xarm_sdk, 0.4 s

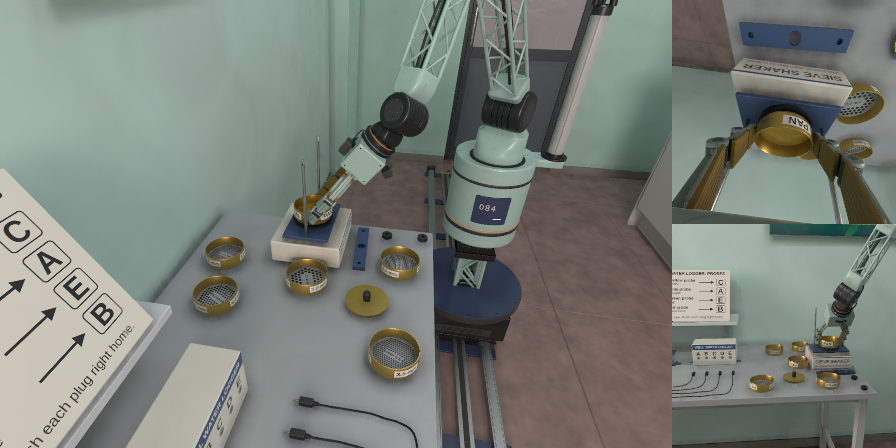R 571 -555 138, 0 -62 -78, 100 0 0, 105. Base. Camera 1485 -329 701, -82 -16 -55, -19 98 0
arm.set_servo_cartesian([570.9, -555.2, 138.2, 180.0, 38.5, 89.9])
arm.set_gripper_position(505)
base.move(0.0, 0.0, 0.0)

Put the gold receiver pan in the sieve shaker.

arm.set_servo_cartesian([570.9, -554.5, 127.2, 179.8, 38.9, 89.9])
arm.set_gripper_position(444)
base.move(0.2, -0.1, 0.0)
